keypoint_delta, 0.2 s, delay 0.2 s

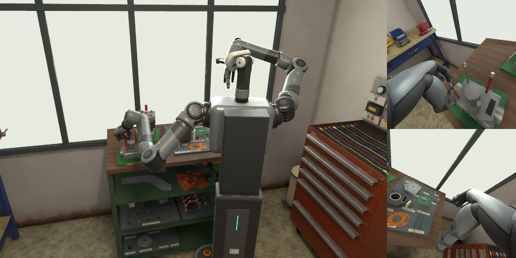R 210 491 1673, 0 100 0, 3 0 100, 96, tips 17 -13 122, 29 106 123, 6 107 125, -18 107 121. L -392 807 1543, 14 95 28, 97 -8 -22, 0, tips 17 -34 107, 25 -55 109, 6 -45 64, -14 -43 56. Camera 957, 1 43 90, 100 -2 0

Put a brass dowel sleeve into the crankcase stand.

R501500500 L500499500499500500499499500t501497499i500503498m500501504r500501504
